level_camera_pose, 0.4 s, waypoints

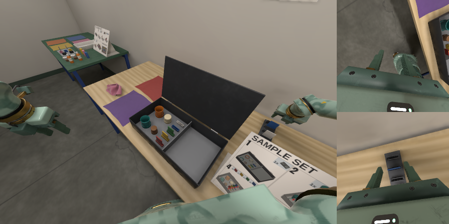R 641 502 400, 35 87 36, 72 0 -69, 58. L -406 353 222, -2 99 17, 99 0 13, 50. Base. Head -12 48. Camera 614, 0 74 67, 100 0 0
R660626350535587536572500431058 L398588306498599517599500513050 B500500500 E500500

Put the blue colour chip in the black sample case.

R661641351535587535573498431058
